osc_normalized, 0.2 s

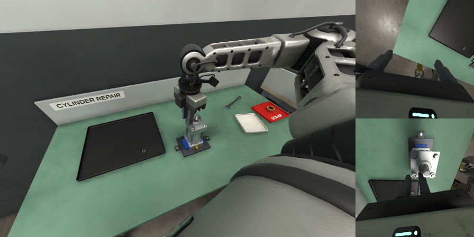R 358 -250 160, 0 0 -100, -100 -3 0, 20. L 395 257 253, 0 0 -100, 0 -100 0, 110. Base. Head -33 45. Camera 108 -44 476, 59 -39 -71, -54 -84 0

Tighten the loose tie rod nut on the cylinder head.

[0.010, 0.000, -0.001, 0.006, 0.010, -0.304, 1.00, 0.000, 0.000, 0.000, 0.000, 0.000, 0.000, -1.00, 0.000, 0.000, 0.000, 0.000, 0.000]
